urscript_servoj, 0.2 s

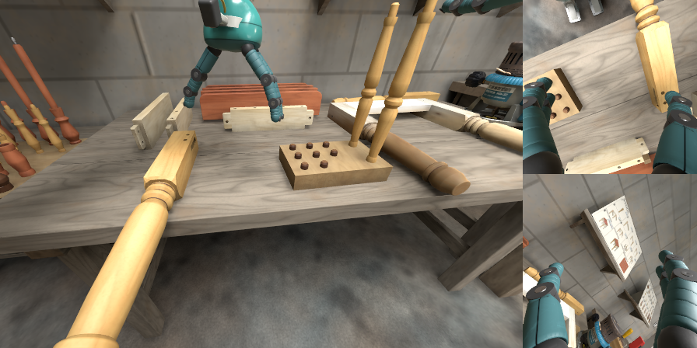R joints 22 29 16 133 -8 -24 60, 546 -354 1028, 94 -3 34, -32 -40 86, 126, tips 0 -75 146, 12 74 147, -12 74 147. L joints 99 30 -56 76 78 -109 -45, 527 33 822, -14 10 -98, 34 94 4, 126, tips 0 85 140, 12 -83 141, -12 -83 141. Torso joints 382. Base. Head -3 35. Camera 183 -4 922, 82 -4 -58, -5 -100 0
servoj([0.3802, 0.5051, 0.2805, 2.3163, -0.1434, -0.4250, 1.0518]) # right
rq_move(0) # right
set_thumb([0.000, -0.075, 0.146]) # right
set_index([0.012, 0.074, 0.147]) # right
set_middle([-0.012, 0.074, 0.147]) # right
servoj([1.7333, 0.5207, -0.9827, 1.3254, 1.3646, -1.8951, -0.7894]) # left
rq_move(0) # left
set_thumb([0.000, 0.085, 0.140]) # left
set_index([0.012, -0.083, 0.141]) # left
set_middle([-0.012, -0.083, 0.141]) # left
set_torso([0.382])
set_base([0.000, 0.000, 0.0000])
set_head([-0.0467, 0.6139])

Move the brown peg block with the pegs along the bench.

servoj([0.3782, 0.4967, 0.2789, 2.3099, -0.1400, -0.4188, 1.0420]) # right
servoj([1.7277, 0.5131, -0.9846, 1.3215, 1.3543, -1.8970, -0.7900]) # left
set_torso([0.384])
set_base([0.000, 0.000, -0.0001])
set_head([-0.0451, 0.6135])
